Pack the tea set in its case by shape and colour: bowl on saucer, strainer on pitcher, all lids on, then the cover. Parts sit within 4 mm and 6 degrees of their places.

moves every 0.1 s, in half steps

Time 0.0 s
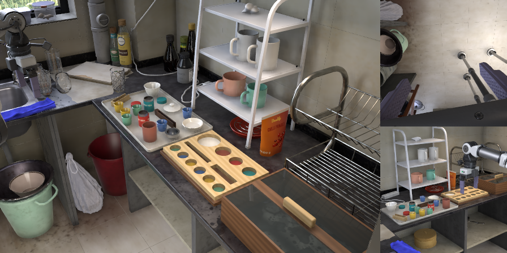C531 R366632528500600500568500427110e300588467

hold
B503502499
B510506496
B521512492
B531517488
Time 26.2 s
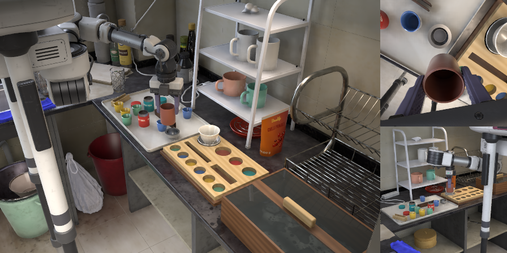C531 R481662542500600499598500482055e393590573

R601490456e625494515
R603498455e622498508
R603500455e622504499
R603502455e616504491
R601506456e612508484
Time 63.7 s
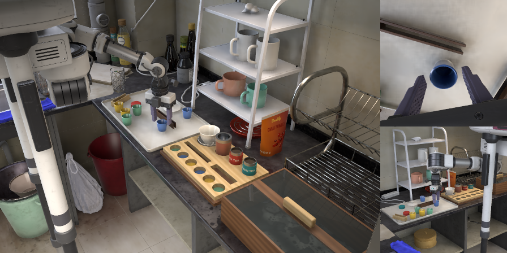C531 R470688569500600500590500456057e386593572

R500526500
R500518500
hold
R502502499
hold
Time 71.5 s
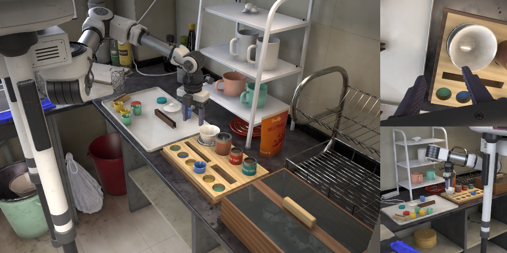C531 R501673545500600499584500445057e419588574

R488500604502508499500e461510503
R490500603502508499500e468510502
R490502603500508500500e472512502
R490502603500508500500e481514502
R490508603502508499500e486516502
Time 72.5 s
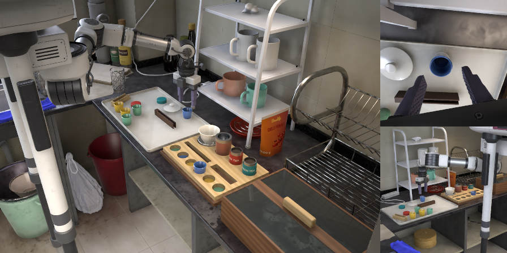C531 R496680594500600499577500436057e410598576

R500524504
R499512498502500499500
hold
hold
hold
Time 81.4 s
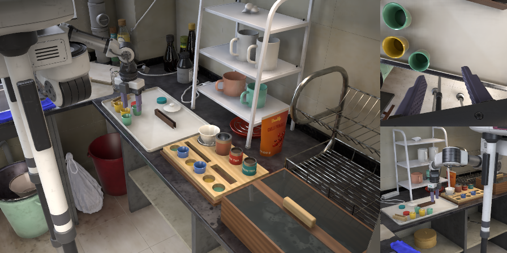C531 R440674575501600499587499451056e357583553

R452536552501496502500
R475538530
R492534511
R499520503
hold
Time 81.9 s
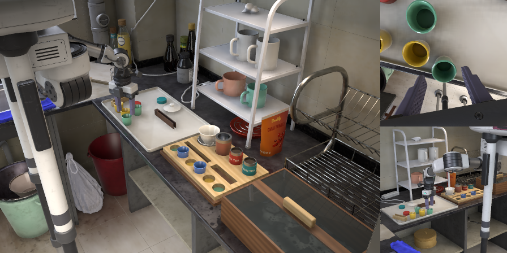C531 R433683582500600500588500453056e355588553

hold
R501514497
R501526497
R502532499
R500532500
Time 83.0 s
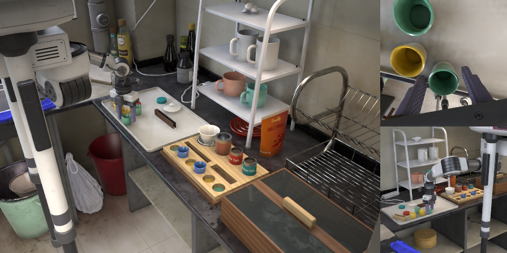C531 R433692582500600500588500453056e356594555

R500500500500498500460
R500500500500500500460
R500500500500500500460
hold
R500500500500500500460
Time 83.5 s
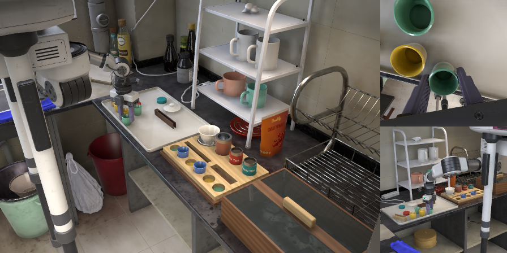C531 R433692582500600500588500453041e356594555

R500500500500500500490
R500500500500500500490
R500500500500500500490
R500498500
R500496500e503494501
R500486500e498486496
R502472499e500482496
R510452489e498470492
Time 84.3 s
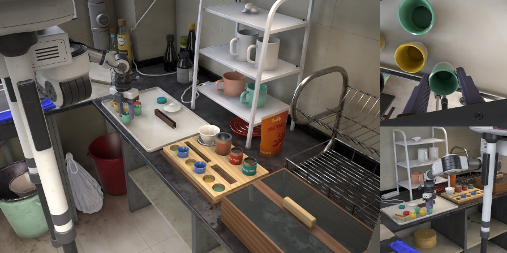C531 R434687582500600500588500453041e355591554

R524432471e505454491
R537432449e512456497
R552448433e524466508
R562466421e537478522
R566482417e546486531
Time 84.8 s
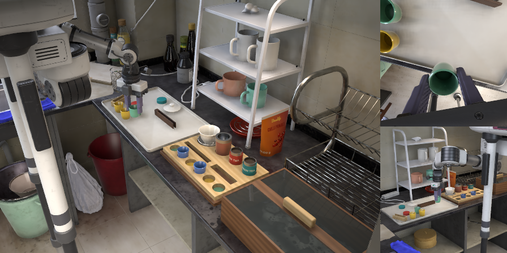C531 R446673566500600500588500453041e361581555

R568490416e556494537
R568496416e567498541
R567500414e581500543
R569502413e592504544
R570500415e600506541
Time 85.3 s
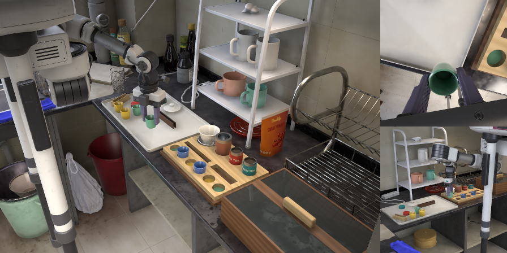C531 R464672542500600500588500453041e381581566

R568500416e606508535
R567500414e612508530
R567500414e621508521
R567500414
R568500416
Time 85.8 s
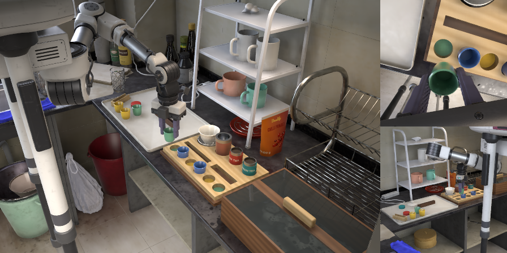C531 R482672519500600500588500453041e413583573

R570498415
R569498413e630508479
R567500414
R568500416
R568500416e612514455
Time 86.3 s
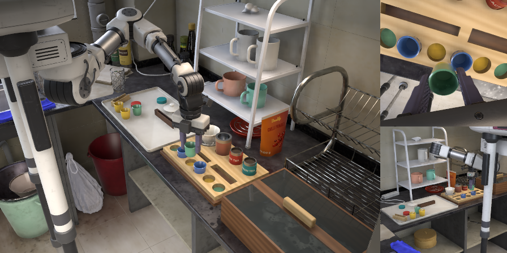C531 R500672496499600500589501453041e447586568

R567502414e606512449
R567506414e601516442
R566510417e594520437
R559520425e581524438
R548534439e561528453
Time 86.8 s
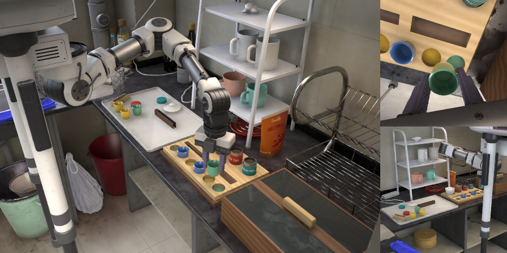C531 R517676474499600500588501453041e473591552

R533538462e540526467
R515536484
R503524496
R500512500
hold
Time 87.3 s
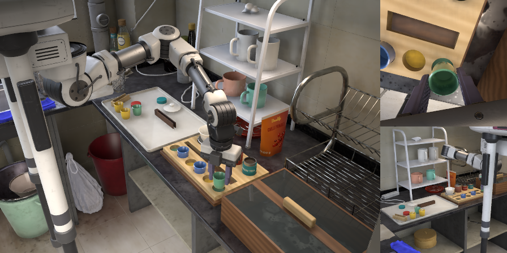C531 R520683471499600500588500453041e479596547

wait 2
R498500501
R499504503
R499508503498500501500
R498510501
R498510501
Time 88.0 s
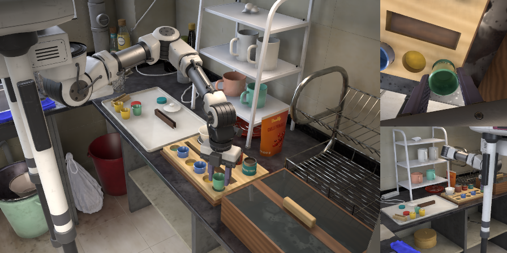C531 R520684471499600499588500453041e479598548

R500510500
R500510500
R500510500
R500510500
R500510500
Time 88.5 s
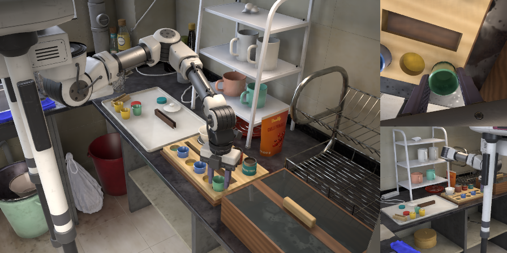C531 R520687471499600499588500453041e479599547

R500510500
R500510500
R500508500
hold
hold
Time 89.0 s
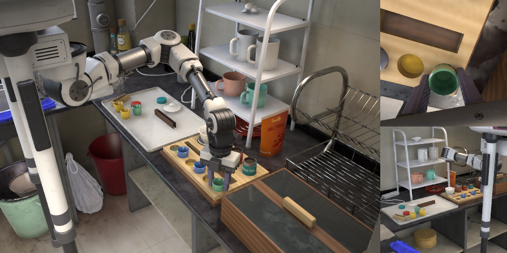C531 R520689471499600499588500453041e480601547

R500502500500502500516
hold
R500502500500500500500
hold
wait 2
R500498500
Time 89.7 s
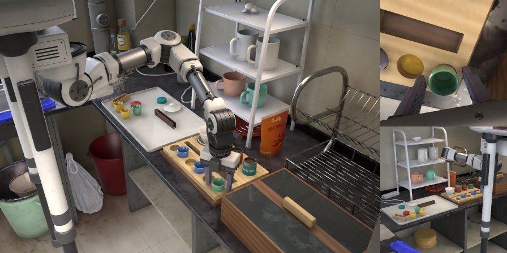C531 R520689471499600499588500453057e480601547

R500496500
R499486503e499486498
R499472503e495478503
R490454516e479468517
R476440538e458460533
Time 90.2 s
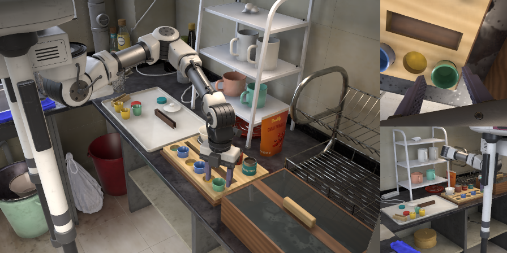C531 R519684472499600499588500453057e478596549

R463440560e436458551
R452456576e420466559
R447474588e409474560
R444486591e401480557
R443494594e397486550
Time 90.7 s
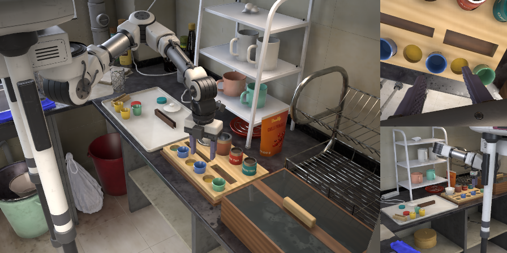C531 R507673493500600499588500453057e455588564

R443498594e394488542
R442500592e392490534
R442502592e389488527
R445502593
R445500593
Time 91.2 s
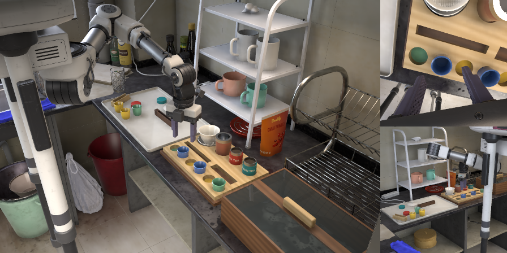C531 R492673518500600499588500453057e425585573

R442500592
R442500592e395492495
R444500591e399488489
R445500593e405492484
R443500594e410496479
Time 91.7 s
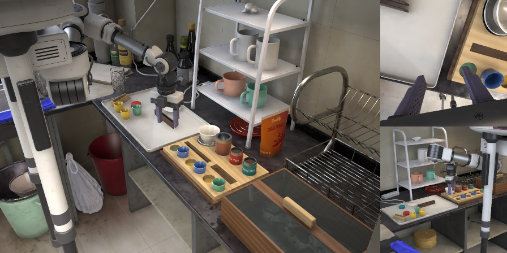C531 R477673543500600499588499453057e396583572

R443500594e420498477
R444500591e426500476
R444500591e435502476
R445500593e439502476
R445500593e449504478
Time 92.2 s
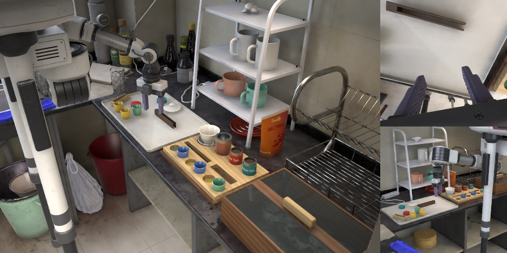C531 R462673568500600499588499453057e376584565

R445500593e457508481
R444502591e463510482
R444508591502500499500e469514486
R444512591e475516490
R451520582e485520496
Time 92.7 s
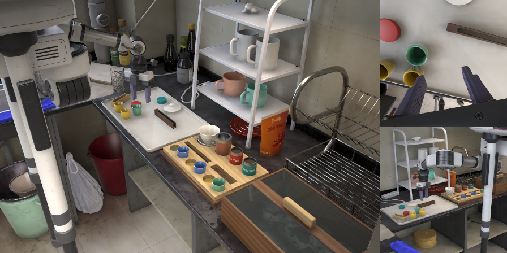C531 R447674594500600499588499453057e366587561

R462534565e495526503
R474540543
R489536519
R497524504
hold
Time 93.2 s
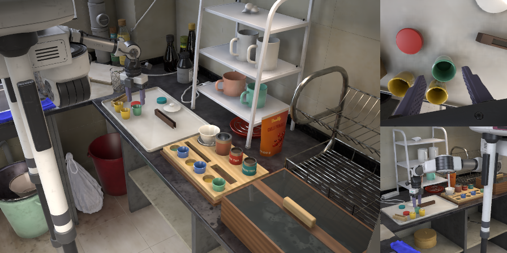C531 R441683603500600499588499453057e366593562

R502502499
hold
hold
R502514499
R503526501
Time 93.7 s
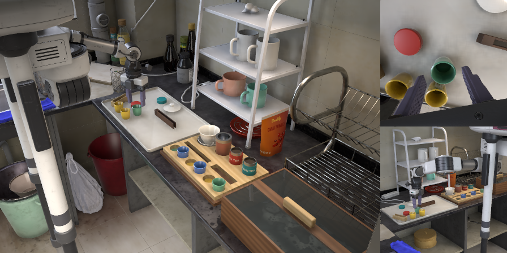C531 R441685603500600499588500453057e366594562

R501532502
R500532500
R500526500
R500516500
R500508500
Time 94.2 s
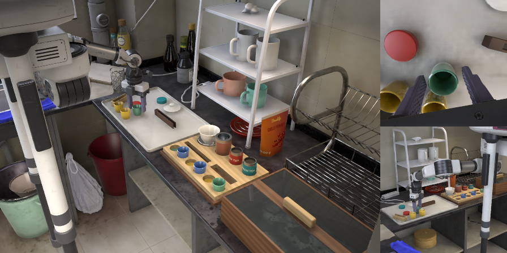C531 R441692603500600499588500453057e367599564

hold
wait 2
R498500501500500500460
R498500501500500500460
R500500500500500500460
hold
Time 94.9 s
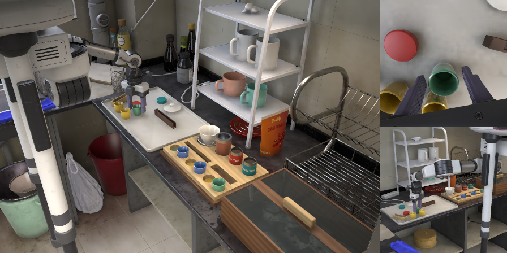C531 R441692603500600500588500453057e367599564

hold
R500500500500500500460
R500500500500500500490
R500500500500500500490
R500500500500500500490
hold
R500498500
R500496500e503492501
R500488500e499486498
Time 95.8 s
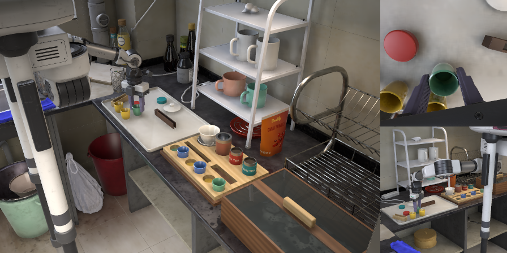C531 R441691603500600500588500453041e367598564

R499474498e498482496
R506454488500498500500e497470493
R516436472500496500500
R529432450500494500500
R540446432498490501500
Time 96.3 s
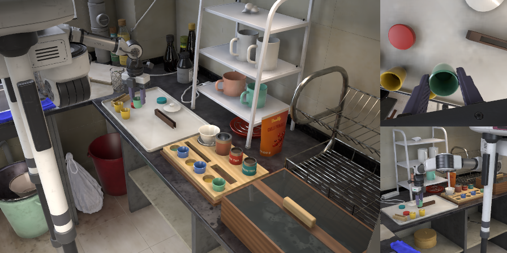C531 R445678597500600500589500455041e366590562

R548464419498488501500e516466501
R549478414500486500500e522468505
R552488410500486500500e528480511
R552494410499484498500e534488515
R552500410497484499500e542488518
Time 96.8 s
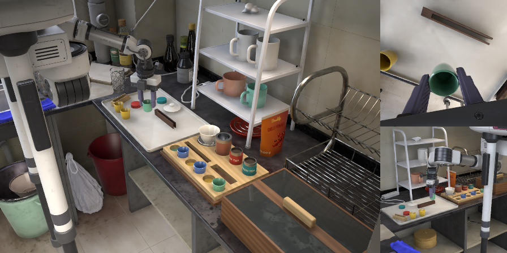C531 R458672574500600500595500468041e373583564

R552500410498484501500e548492521
R552500410500482500500e555496522
R552500410500482500500e561498524
R552502410499484498500e569496522
R552504410499484498500
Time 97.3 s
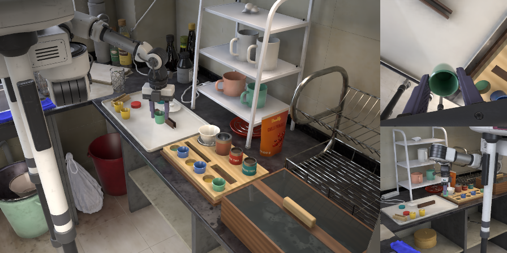C531 R472672550500600500598500483041e389581570

R550508411500484500500
R551512413500486500500
R546522425499490498500
R534534441499492498500e576524510
R522538463e554522507
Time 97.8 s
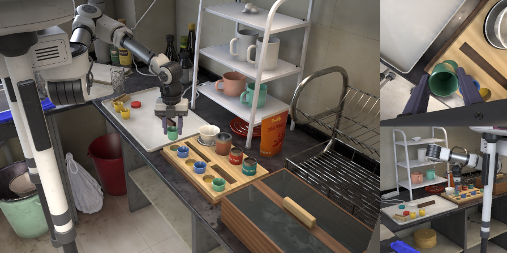C531 R484678529500600500600500494041e412586574

R510534484500498500500e529516504
R503522496
R499510503
hold
R500500500
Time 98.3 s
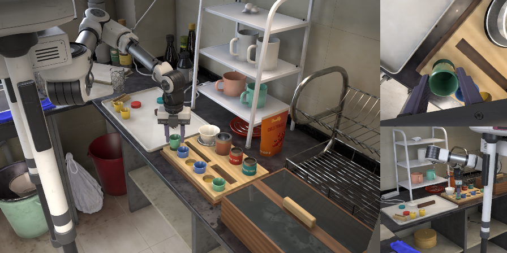C531 R485683527500600500600500495041e416588575

hold
R500502500
R500506500500498500500
R500510500
R500512500
R500512500
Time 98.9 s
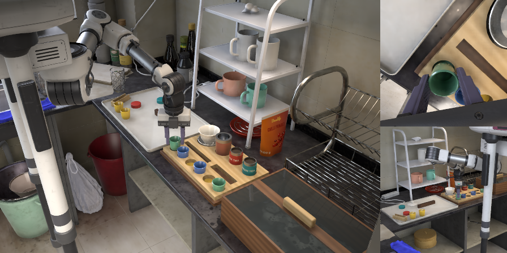C531 R485685527500600500600500496041e416590575

R500510500
R500510500
R500512500
R500512500
R500512500
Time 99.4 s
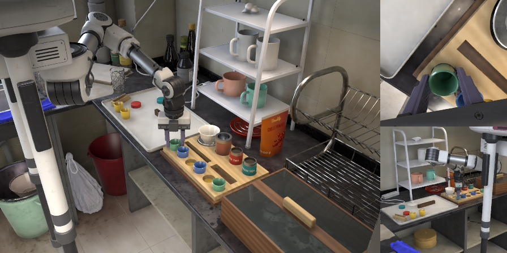C531 R485688527500600500600500496041e417592575

R500508500
hold
hold
R500500500500500500516
hold
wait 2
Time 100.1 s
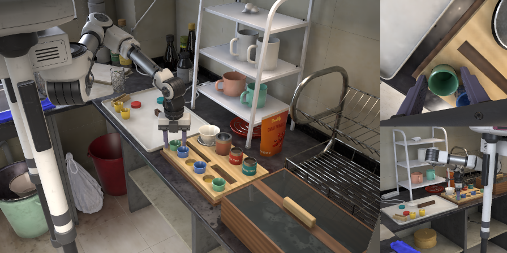C531 R485689527500600500600500496057e417593576

hold
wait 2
R500498500
R498486501
R497470504
R487452515e466462494
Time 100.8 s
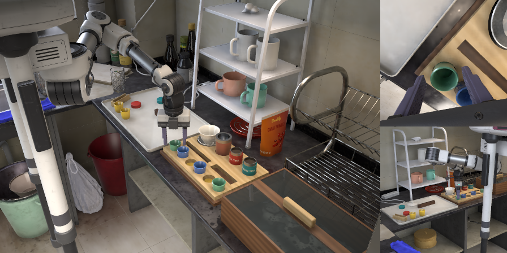C531 R484684527500600500600500496057e416591575

R469438537e432450488
R451442559e403452483
R438458574e387468477
R431476582e386478471
R428488586e386508471
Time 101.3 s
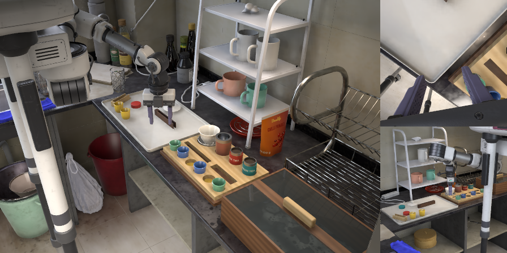C531 R470673546501600500600499496057e391581570

R429496588e390532471
R429500588e401526466
R429500588e424506461
R428500586e434498461
R428502586e442502463
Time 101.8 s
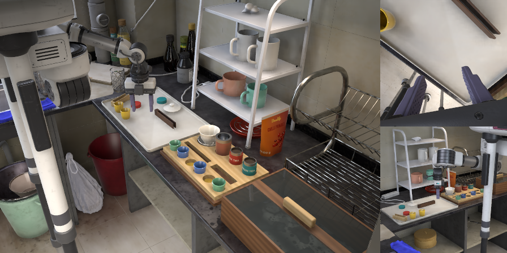C531 R451673569501600500600499496057e366585560

R428504586e453504467
R431506587e460508473
R431510587500500500500e467514478
R435520578e478520486
R448534563e486524494
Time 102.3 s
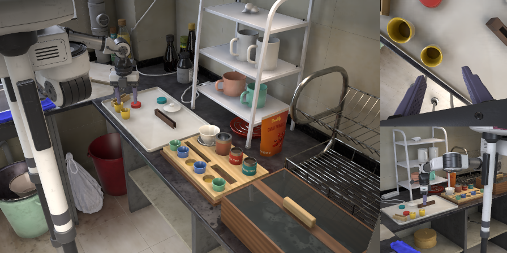C531 R433676591501600499600499496057e355588553

R467540542
R485536519
R495526504
R500512500
hold
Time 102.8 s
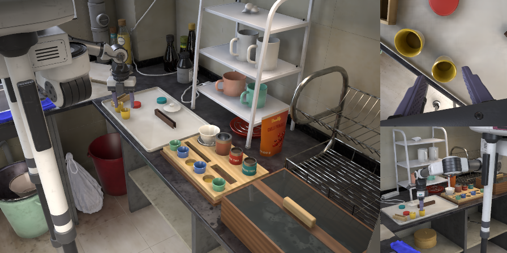C531 R429683595501600499600499496057e354593554

hold
R503512501501500502500
R503526501
R503532501
R500530500
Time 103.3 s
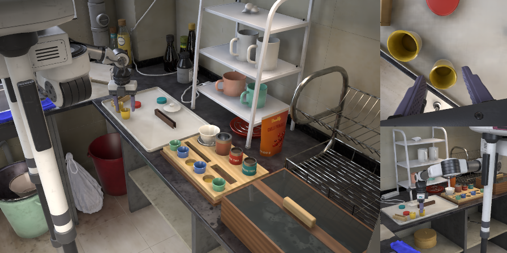C531 R430688595500600500600500496057e355596555

R500522500
R500516500
R500510500
hold
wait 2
R500498500500500500460
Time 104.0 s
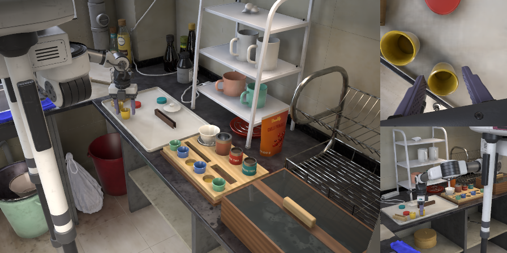C531 R430692595500600500600500496057e356598556

R500498500500500500460
R500500500500500500460
hold
R500500500500500500460
R500500500500500500490
